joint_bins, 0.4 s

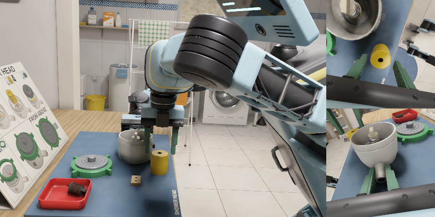R joints -65 135 80 91 154 -47 94, 532 -79 878, -10 90 -42, 99 11 -1, 21. L joints 149 23 -111 110 -68 73 -5, 446 68 929, 0 0 -100, -99 -10 0, 60. Torso joints 345. Base. Camera 404 846 1254, 5 -96 -26, -100 -7 6

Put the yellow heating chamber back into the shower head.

128 128 128 128 128 128 128 0 123 127 125 129 121 123 131 138 128 128 128 128
